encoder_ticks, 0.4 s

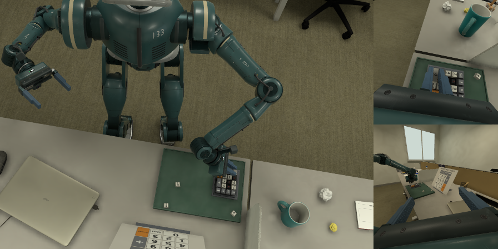R joints -44 27 57 141 -54 60 -72, 284 -285 1016, 68 73 -7, 72 -65 25, 110. L joints 81 46 -104 100 -130 103 137, 474 355 817, 13 68 -73, 98 -19 0, 14. Torso joints 336. Base. Camera 889 55 2117, -42 9 -90, 2 100 9
1543,2357,2696,3656,1437,2728,1227,110,2970,2574,860,3190,569,3220,3612,14,336,0,0,2048

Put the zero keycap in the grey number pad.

1543,2357,2696,3656,1437,2728,1227,110,2965,2572,864,3171,575,3219,3615,10,336,0,0,2048
